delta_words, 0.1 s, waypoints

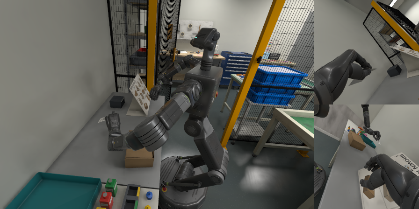R 17 594 1141, -15 93 -34, -38 -37 -84, 40, tips 15 19 125, 21 74 125, 4 74 125, -12 75 122, -28 77 109. L -234 520 724, -30 43 85, 14 90 -41, 0, tips 14 -40 124, 23 -49 125, 6 -52 125, -10 -43 56, -22 -42 51. Base. Camera 1523, 3 49 87, 100 -5 0

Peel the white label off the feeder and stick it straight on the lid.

R right 1 tipaway 0 close 1t500500500i500499500m500500500r500500500l500500500 L right 1 up 1 tipaway 0t503487496i498506498m500506497r500500500l501501501 B471519613
